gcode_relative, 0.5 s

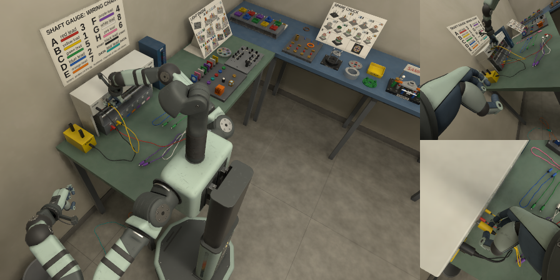R 658 -136 1076, 36 61 -70, -5 -74 -67, 2, tips 15 28 90, 16 47 91, 6 38 53, -8 36 47. L 391 302 1100, 5 -41 -91, -66 67 -33, 14, tips 14 -21 90, 14 -58 92, 5 -37 62, -8 -34 56. Base. Camera -226 475 2106, 27 -56 -79, -85 -53 8

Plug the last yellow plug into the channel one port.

T1 G91 G1 X5.4 Y0.7 Z0.7 A0.0 B0.0 C0.0 S0.0
T1 M100 (thumb) -0.7 1.9 -1.1
T1 M100 (index) 1.0 -1.6 -2.3
T2 G91 G1 X0.4 Y0.2 Z-0.2 A0.0 B0.0 C0.0 S13.3
